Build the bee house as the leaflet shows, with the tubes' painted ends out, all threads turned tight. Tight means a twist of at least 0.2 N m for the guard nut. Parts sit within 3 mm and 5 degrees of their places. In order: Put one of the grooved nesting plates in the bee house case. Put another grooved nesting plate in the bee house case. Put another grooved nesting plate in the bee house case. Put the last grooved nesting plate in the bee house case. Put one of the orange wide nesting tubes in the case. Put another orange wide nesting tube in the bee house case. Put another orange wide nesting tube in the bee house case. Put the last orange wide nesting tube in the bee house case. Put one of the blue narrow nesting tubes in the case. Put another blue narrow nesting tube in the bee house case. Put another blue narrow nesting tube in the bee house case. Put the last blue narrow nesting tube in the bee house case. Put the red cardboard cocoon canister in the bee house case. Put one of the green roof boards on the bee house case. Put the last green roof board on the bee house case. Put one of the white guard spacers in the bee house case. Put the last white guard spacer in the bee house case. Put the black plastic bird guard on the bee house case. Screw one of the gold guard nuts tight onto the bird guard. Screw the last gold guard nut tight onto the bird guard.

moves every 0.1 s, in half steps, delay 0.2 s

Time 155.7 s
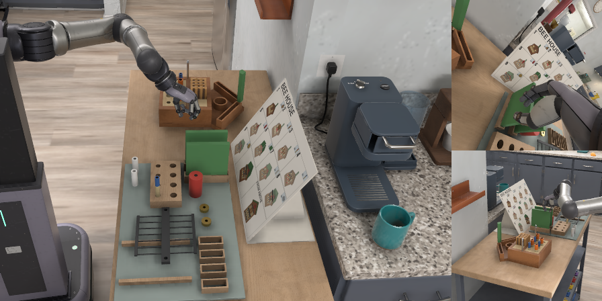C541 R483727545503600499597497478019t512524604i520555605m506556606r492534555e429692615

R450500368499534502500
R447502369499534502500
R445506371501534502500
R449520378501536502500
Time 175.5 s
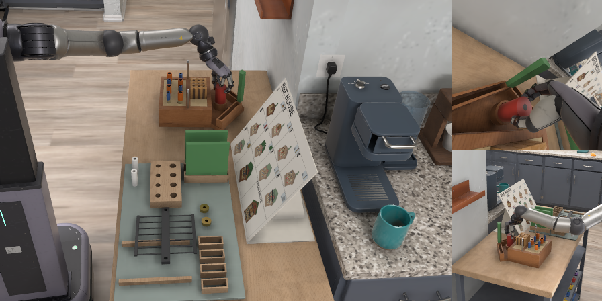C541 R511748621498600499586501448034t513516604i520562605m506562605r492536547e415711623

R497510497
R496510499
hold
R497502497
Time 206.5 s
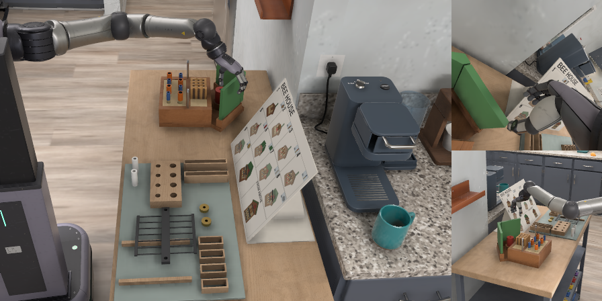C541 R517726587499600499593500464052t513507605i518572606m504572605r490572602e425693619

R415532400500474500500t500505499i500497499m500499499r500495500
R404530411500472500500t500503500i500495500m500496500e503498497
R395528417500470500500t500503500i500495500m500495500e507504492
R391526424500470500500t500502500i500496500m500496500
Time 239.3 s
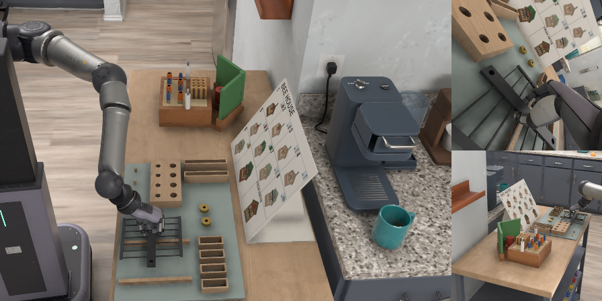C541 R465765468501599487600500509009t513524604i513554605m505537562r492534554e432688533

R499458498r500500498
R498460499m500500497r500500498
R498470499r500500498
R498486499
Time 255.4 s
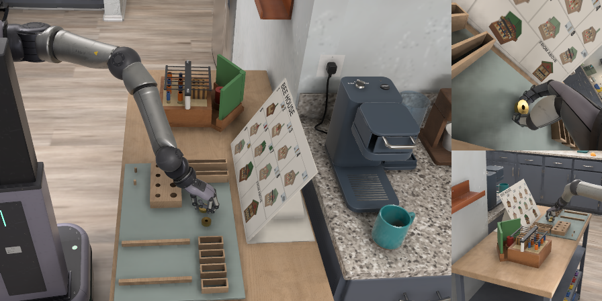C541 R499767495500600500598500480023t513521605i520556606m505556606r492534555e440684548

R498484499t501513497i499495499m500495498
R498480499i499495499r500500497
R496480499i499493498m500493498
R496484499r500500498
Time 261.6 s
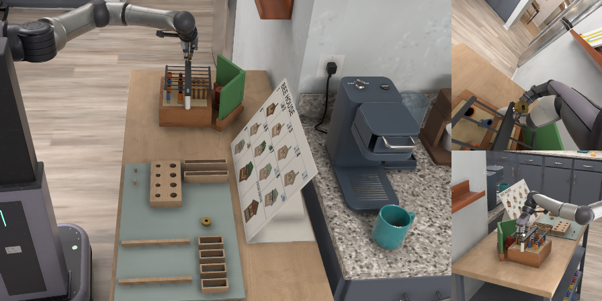C541 R480731643502600499519501598020t513522605i520555606m505555606r492536546e405690635

hold
hold
hold
hold
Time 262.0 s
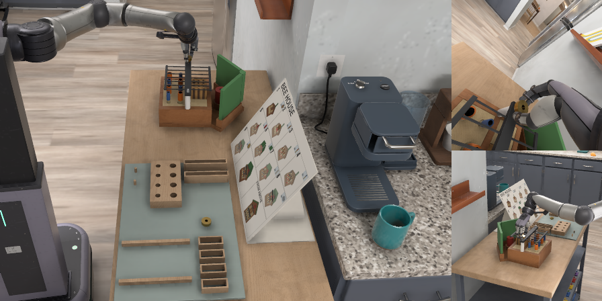C541 R480731643502600499519501598020t513522605i520555606m505555606r492536546e405690635

R499498498
hold
R499494498
R499486498
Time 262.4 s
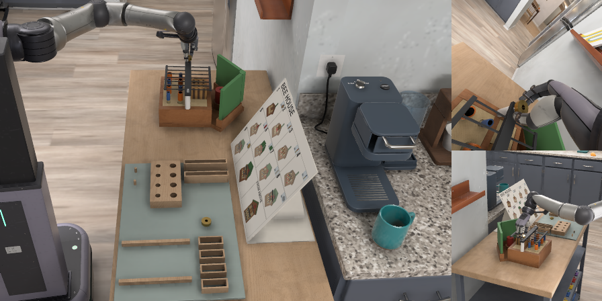C541 R480731643502600499519501598020t513522605i521555606m505555606r492536546e405690635

R496484499501500496500
R496488499502500494500
R496494499502500494500
hold
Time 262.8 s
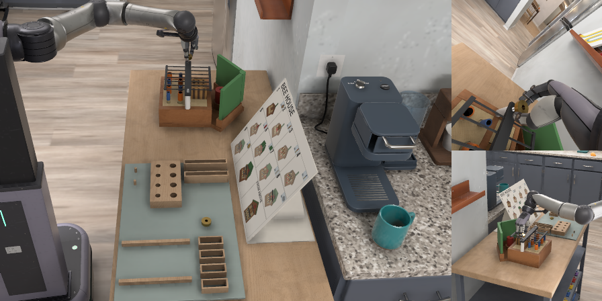C541 R480730643503600499519501598020t513522605i521555606m505555606r492536546e405689635

hold
hold
hold
hold
hold
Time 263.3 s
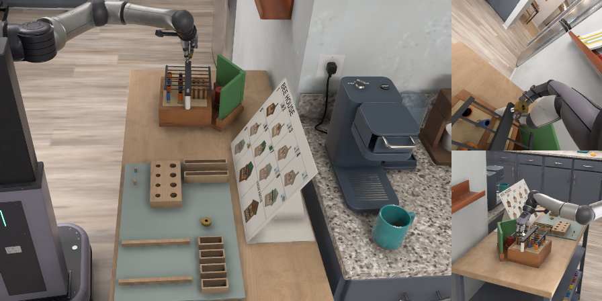C541 R480729643505600499519500598020t513522605i521555606m505555606r492536546e404689635

hold
R497502497501500502500
R495506496503500503500
R497510497
R497510497
R499510498
R497510497
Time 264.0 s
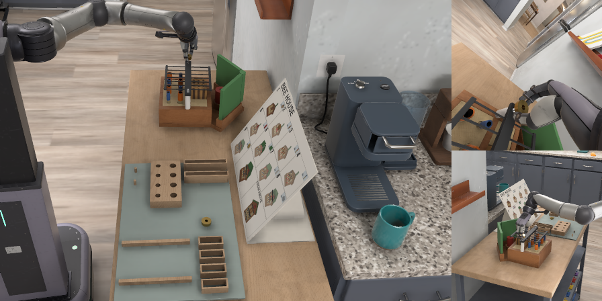C541 R480731643503600501519499598020t513522605i521555606m505555606r492536546e405689635

R497510497
R497508497
R499504498
R499498498
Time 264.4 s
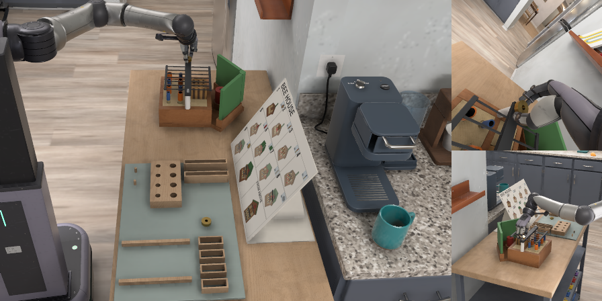C541 R480733643503600501519499598020t513522605i521555606m505555606r492536546e405690635

hold
hold
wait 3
R499500498499516504500
R499500498498536506500t502516496i499493498m499491496
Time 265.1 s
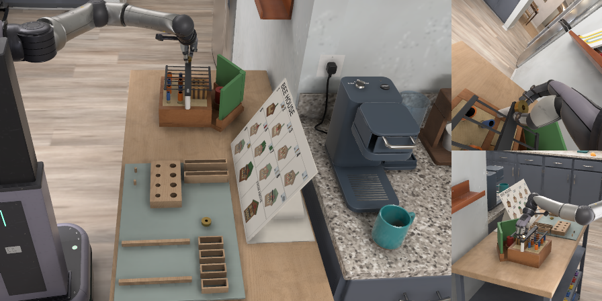C541 R480733643503600501519499598020t513522605i521554606m505555606r492536546e405690635

R499500498500570506500t502517495i498492498m499490496e454498520
R499500498501600504500
R499500498500622500500e414508529
R497500497500630500500e412516524
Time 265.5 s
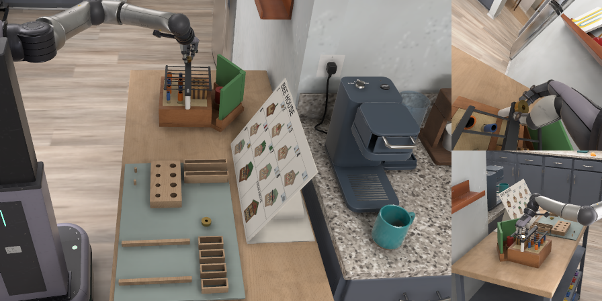C541 R480733643500600500551500586019t513523605i520554606m505555605r492536546e398689638

R497500497499632498500
R497500497501630498500e441520509
R497500497499628498500e468528503
R497500497498626499500
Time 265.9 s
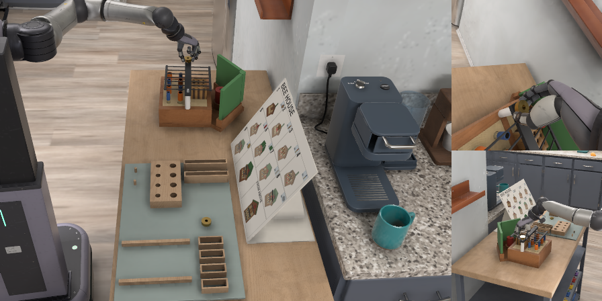C541 R480733643499600500594501534019t513523604i520555606m505555605r492536546e387690641

R499500498498628499500e519538491
R497500497498630499500
R497500497498632499500e579524480
R497498495498630499500
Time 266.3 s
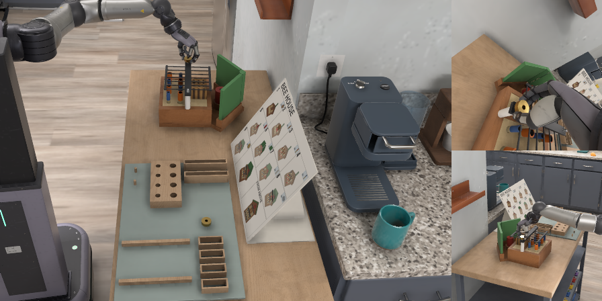C541 R480733643499600500587501451019t513523604i520555606m505555605r492536546e384696641

R497498495499608498500
R495498494498574499500t500513497i499493498m500492497
R495498496500516500500t500505499i500497499m500497499
R497498497502460501500t500499500i500501500m500501500e471512508
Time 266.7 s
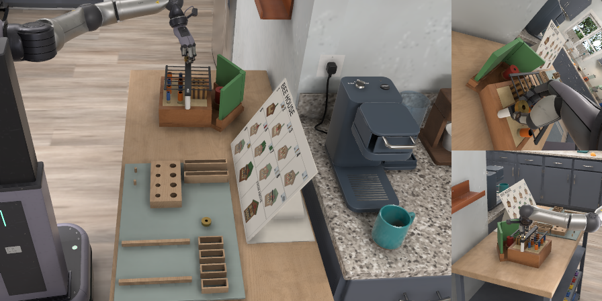C541 R480733643500600500543500410019t513523604i520555606m505555605r492536546e396696638

R496500499502410501500t500499500i500502500m500502500
R496500499502382501500t500497500i500503500m500504500e417516519
R497500497500370500500t499496500i500504500m500504500
R497496495501370498500t499495500i499507500m500506500r500499504e446476513
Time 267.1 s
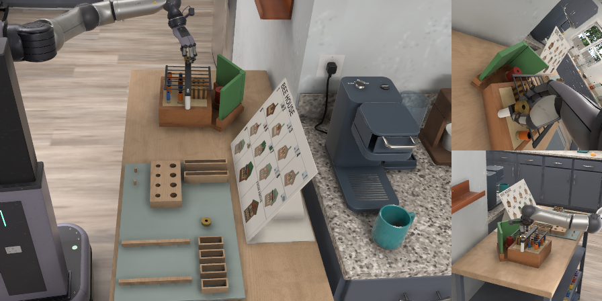C541 R480733643499600501571501429025t514521605i520558606m504558606r492536546e389697640

R497496495499374496500i499506499m501505499e470462510
R498496493499378496500i500503500m501503500r500499504e499470504
R500498494499376498500m501500500r500499505e528480498
R500498494501370498500i500499500m500499500
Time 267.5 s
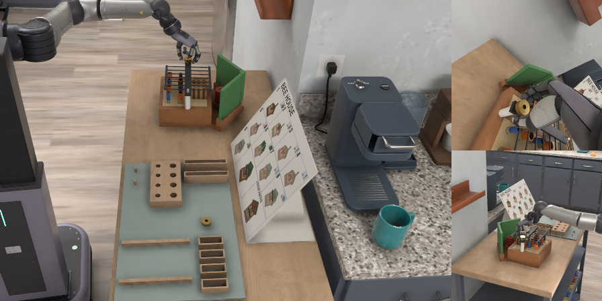C541 R480733643499600501599501489035t513516605i519564606m505563605r492535550e382693642

R501498496501364498500t500506500i500493500m500495500r500499504e580488484
R499498498502360499500m500495500
R499498498501366498500i500494500m500495500
R499496498502380501500t500505500i500493500m500495500e599496463
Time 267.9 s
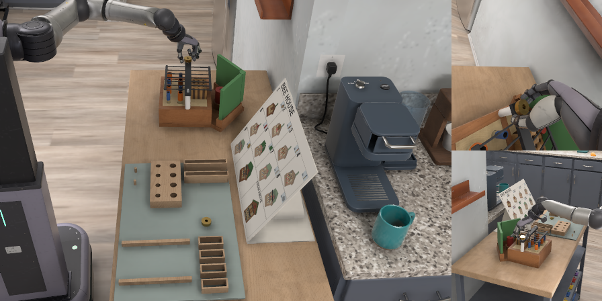C541 R480733643500600499579501561030t513518605i520560606m505561605r492534555e388689641

R497496497502416501500t499500500i500493500m500495500
R497496497501468502500i500498500m500495500
R497498497499526502500t499504499i500496499m500499499
R497498497499576502500t500512497i499493498m500497498r500501499e448506522
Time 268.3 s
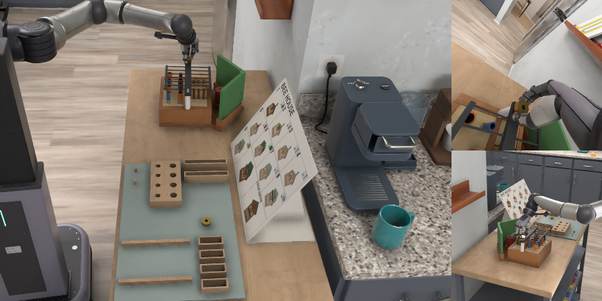C541 R480733643500600500527499596022t514520605i520555606m505556606r492533555e403688636

R497498497500610500500t501517495i499490497m500494497r500500497
R497498497498626499500t502514497i498492498e410516528
R497498497498630499500t503514496i498492497r500500498
R497498495498628499500t503515496i498491497m499492497r500500498e427518514
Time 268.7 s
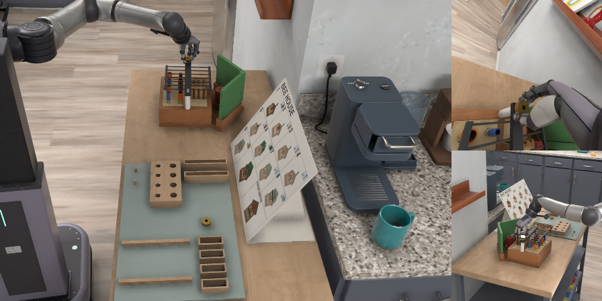C541 R480733643499600500565500576020t512522604i521554606m506556605r492534553e397688639

R497498495499626498500t503518495i498489497m499491497r500500498
R497498497499624498500t503517495r500500498e475536501
R497498497499624498500r500500498
R499498498498626499500i498488496r500500498e528542490
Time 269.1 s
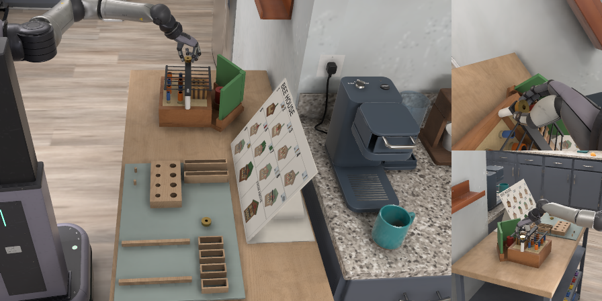C541 R480733643499600500600501509019t513523604i520554606m505556605r492534551e383690642

R499498498498630499500
R497498495498632499500e590518479
R497496495498624499500i498489496r500501499
R495496494498598499500
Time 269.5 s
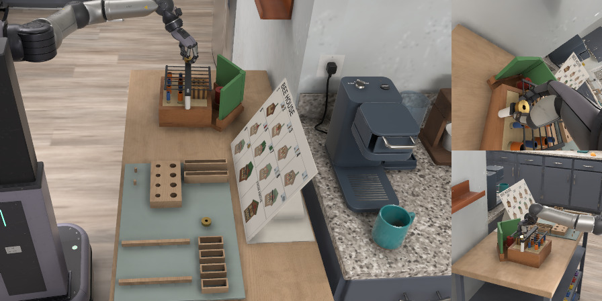C541 R480733643499600501579501438019t513523604i520554606m505556605r492534549e385696641

R495496494498558499500t502511497i499493498m500494498
R495496496500500500500t500503500i500498500m500499500r500499500
R495496496500446500500t500499500i500501500m500501500r500499501e459512513
R496498499502400501500t500498500i500502500m500503500e425520519
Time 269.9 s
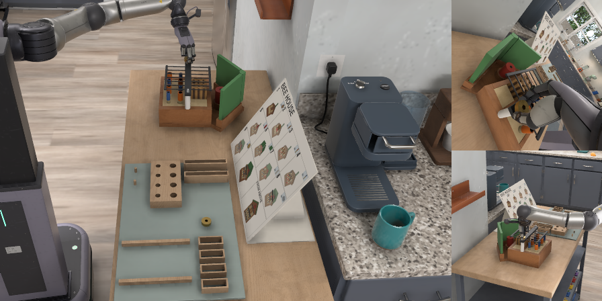C541 R480733643500600500537500407020t513523605i521554606m505556605r492535548e398695637

R497498497500376500500t499497500i499503500m500504500
R497498497501368498500t499495500i499506500m500506500r500500501e430486517
R497496495501370498500t499495500i499508499m500506500r500500503e452464513
R497498495501374498500m500504500r500500504e481464507
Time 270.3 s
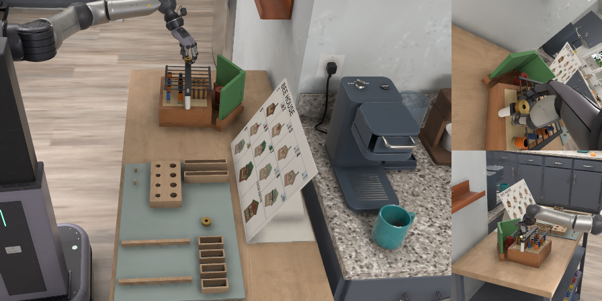C541 R480733643499600501581501441026t513520605i520558606m505560606r492534549e388696640

R500498494499378498500i500502499m500500499r500500504e512470502
R500498494499376498500i500499500m500499500r500500504
R499498496501370498500m500499500e564484490
R499496498502362499500
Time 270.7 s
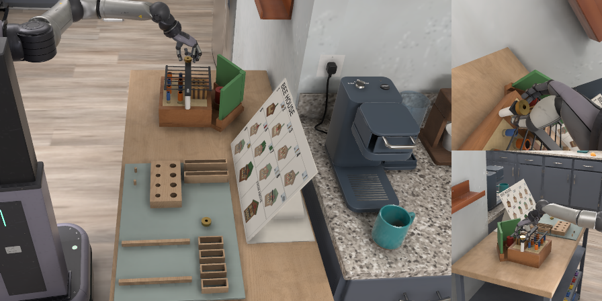C541 R480733643499600500599501513035t513516605i520564605m505563605r492534553e382690642

R499498498502360499500t500503500i500498500m500498500
R501496498502370499500t500506500i500494500m500495500e605496464
R499498496502388499500m500495500
R497498495500422500500t500506500i500494500m500495500
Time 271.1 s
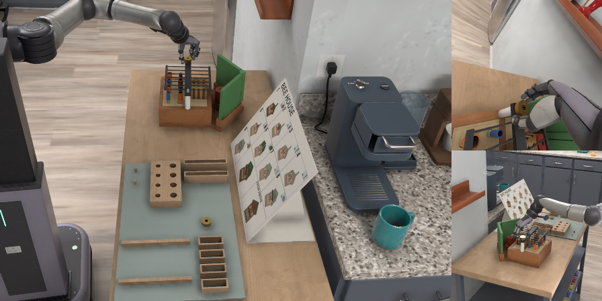C541 R480733643500600499560501580033t513517605i520562606m505562605r492534555e394687640

R495498496500456500500t500501500i500494500m500495500
Ri500494500m500495500
Ri500499500m500497500
Rt500508498i500497499m500498499
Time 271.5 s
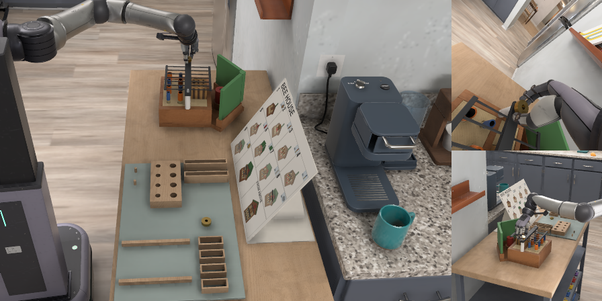C541 R480733643500600500520500598023t513521605i520556606m505556606r492534555e405687635

Rt501516496i499495498m500496498r500500498
R497500495500512500500t501520494i499491497m500493496
R499500498500528500500m500492496r500500497
R499500498500560500500i498490497m500491496e459502519
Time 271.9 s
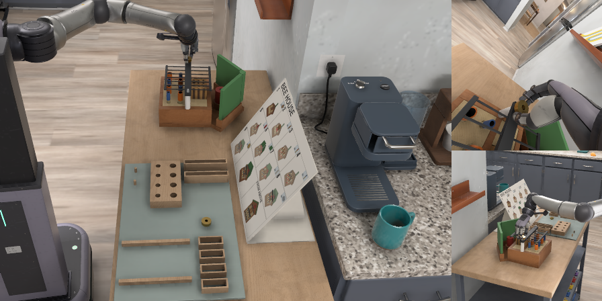C541 R480733643500600500519500598020t513522605i520555606m505556606r492534554e406687635

R499500498500592500500r500500498
R499500498500618500500r500500498e414512531
R499500498500628500500
R499500496500628500500t503518495r500500498e417520519
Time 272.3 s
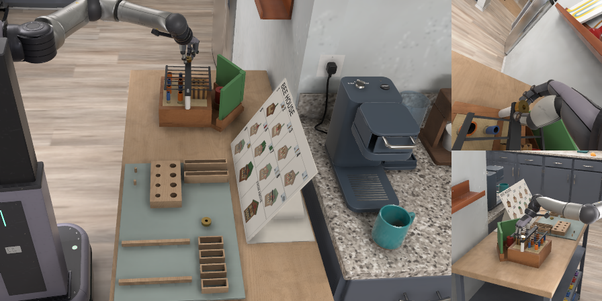C541 R480733643500600500555500584019t512523604i520554605m506556605r492534552e399686638

R499500496501626498500
R497500495499624498500r500500498
R497498495499622498500
R499498496498622499500
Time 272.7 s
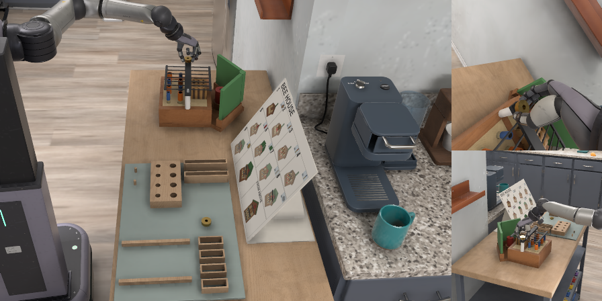C541 R480733643499600500597501522019t513523604i520554605m506556605r492534550e385688642

R499498496500626500500t502517495r500501499
R499500496500630500500e565536484
R497498495499632498500
R497498495499620498500
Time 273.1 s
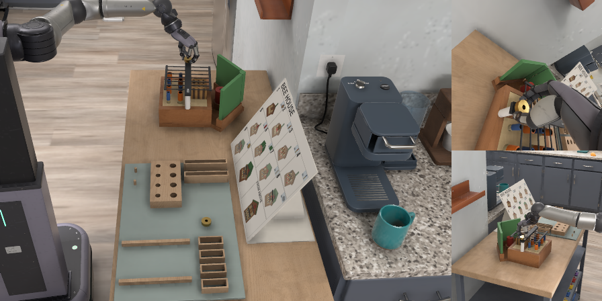C541 R480733643499600500587501451019t513523605i520555605m506556605r492534548e383692642

R497498495499594498500r500501499
R495498494501546498500t501510498i499495499m500495499
R495498494500488500500t500501500i500499500m500499500r500499500e496506501
R495498496502434501500t500499500i500502500m500502500r500499501
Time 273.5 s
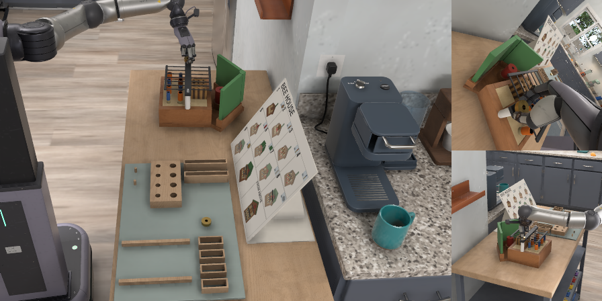C541 R480733643500600500537500407020t513523605i520554605m506556605r492535547e398693638

R497500497502394501500t500498500i500503500m500503500e423514521
R497500497502374501500t499497500i500504500m500504500
R497498497501370498500t499494500i500506500m500507500r500500501e433474515
R497496497499374498500t499495500i500506500r500500504
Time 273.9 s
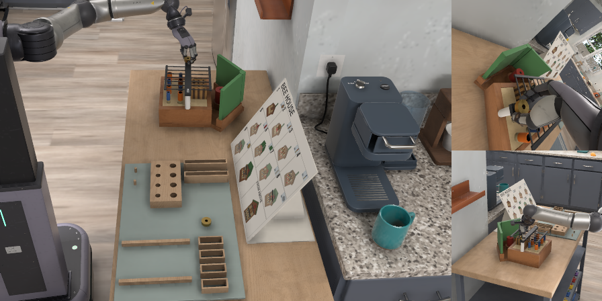C541 R480733643499600501570501429025t514520605i520558606m506558605r492534548e391694640

R497496495499380496500i500503500m500503500r500499505e488444507
R500498494499382498500t500499500r500499505e515460500
R500498494501380498500m500499500r500500504
R499498496501374498500t500503500i500497500e564476488
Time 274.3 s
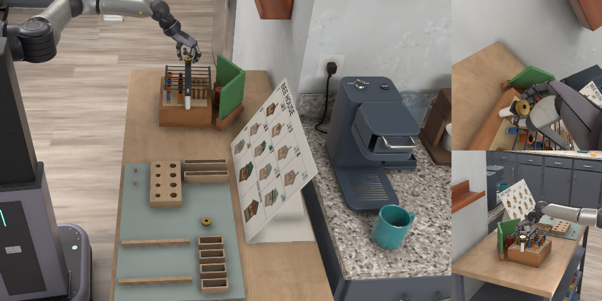C541 R480733643499600501600501496035t513516605i520563606m506564605r492534552e381686642

R499496498501368498500t500507500i500493500m500495500
R499498498501364498500e598496473
R499498498501370498500t500507499i500493499m500495500
R499498496502386501500t500506499i500493499m500495500
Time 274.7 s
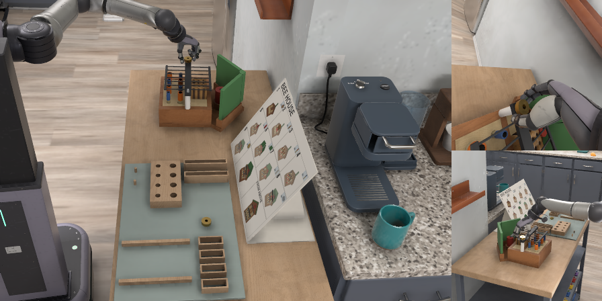C541 R480733643500600499576501565028t513519605i520559606m506561605r492534555e390681641

R497498495502426501500t499501500i500498500m500495500
R497498497502478501500m500495500
R497498497500538500500t499504499i499497499m500499499e476508512
R497498497499586502500t500512497i499493498m499496498r500500499
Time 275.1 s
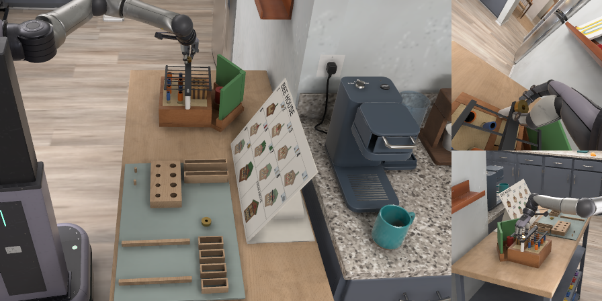C541 R480733643500600500526500597022t514521605i521555606m506556606r492534555e404680635

R497498497499614502500t501515496i499492498m499495498r500500497
R497498497500626500500t502513496m499494498e412512528
R497498497498628499500t502513496m500493498
R497498495498626499500t502514496i498491497m500492497r500500498
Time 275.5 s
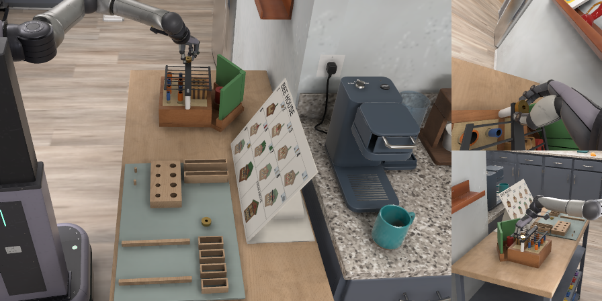C541 R480733643499600500568500573020t513523605i521554606m505556605r492534554e396680639

R499498496499620498500t502516495i498490497m500491497r500500498
R499498496499616498500t502517495i498489497r500500498
R499498498499616498500r500500498
R497498497500622500500t502517495r500500498
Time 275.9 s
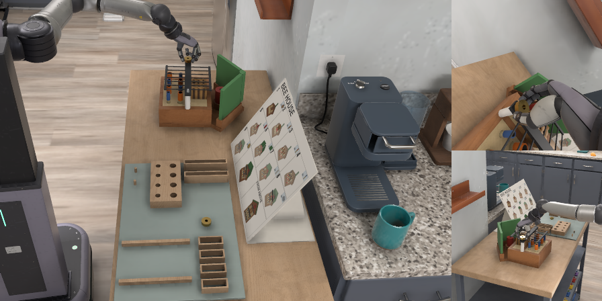C541 R480733643499600500600501499019t513523604i521554606m505556605r492534551e382683642

R497498497501626498500e553558489
R497498495501630498500r500501498
R497496495499626498500
R497496495499602498500
